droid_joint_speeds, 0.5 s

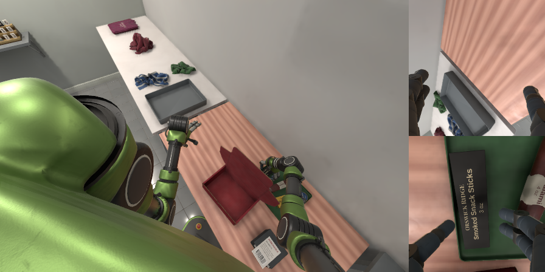R joints -7 23 50 40 -59 101, 594 -94 58, -1 -2 -100, -35 -94 2, 61, tips 0 -40 145, 12 38 146, -12 38 146. L joints 23 -7 118 -4 -108 -25, 477 369 251, 66 6 -75, -75 7 -66, 126, tips 0 75 145, 12 -74 147, -12 -74 147. Torso joints 812. Base. Camera 93 39 1004, 46 30 -84, 54 -84 0

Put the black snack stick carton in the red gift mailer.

[0.05, 0.07, -0.28, 0.11, 0.13, -0.22, 0.59, 0.000, 0.011, 0.000, 0.000, -0.010, 0.000, 0.000, -0.010, 0.000, 0.00, 0.00, 0.00, 0.00, 0.00, 0.00, 0.00, 0.000, 0.000, 0.000, 0.000, 0.000, 0.000, 0.000, 0.000, 0.000, 0.000, 0.000, 0.000, 0.000]
